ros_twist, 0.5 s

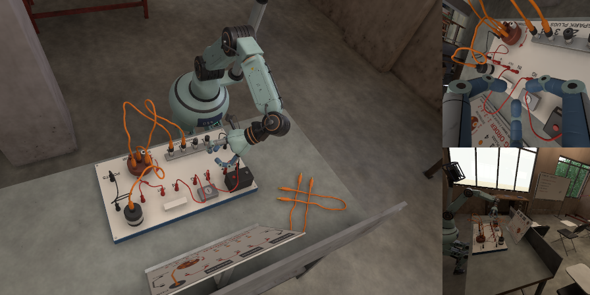R 466 -213 201, -29 -69 -66, 10 67 -74, 32, tips 0 -24 132, 21 12 133, -21 12 132. Base. Camera 1004 -530 1047, -52 33 -79, 43 90 10

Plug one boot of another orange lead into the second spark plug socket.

twist: {linear: {x: 0.098, y: 0.125, z: -0.007}, angular: {x: 0.05, y: -1.00, z: -0.82}}
gripper: {position: 0.032}
thumb: {thumb_x: 0.000, thumb_y: 0.000, thumb_z: 0.000}
index: {index_x: 0.000, index_y: 0.000, index_z: 0.000}
middle: {middle_x: 0.000, middle_y: 0.000, middle_z: 0.000}
cmd_vel: {linear: {x: 0.000, y: 0.000}, angular: {z: 0.000}}
